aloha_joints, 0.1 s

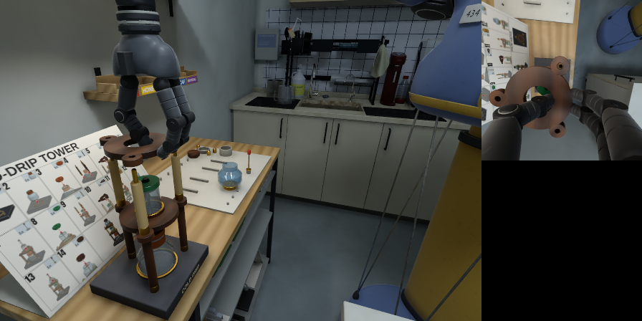R joints 107 3 -121 67 -70 28 6, 920 59 331, -1 -1 -100, -85 53 1, 23, tips 0 -23 176, 15 22 177, -15 22 178. Torso joints 846. Base. Camera 873 518 492, -21 -89 -40, -97 23 1
[1.876, 0.053, -2.106, 1.171, -1.215, 0.483, 0.110, 0.15, 0.000, -0.023, 0.176, 0.015, 0.022, 0.177, -0.015, 0.022, 0.178, 0.846, 0.000, 0.000, 0.000]

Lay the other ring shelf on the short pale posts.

[1.868, 0.052, -2.107, 1.170, -1.210, 0.475, 0.113, 0.05, 0.000, 0.004, 0.164, 0.015, 0.001, 0.169, -0.015, 0.001, 0.169, 0.846, 0.000, 0.000, 0.000]
